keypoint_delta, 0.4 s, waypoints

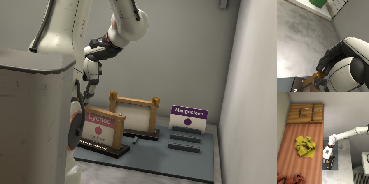R -126 410 1336, -3 100 4, -76 -5 65, 17, tips 22 48 176, 34 86 178, 9 85 177, -15 61 79, -31 59 72. Base. Camera 563, 3 27 96, 99 -12 0

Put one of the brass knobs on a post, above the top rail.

R495502496488500508527501500t501514496i498494498m500494498r500501500l501500500 B500500500
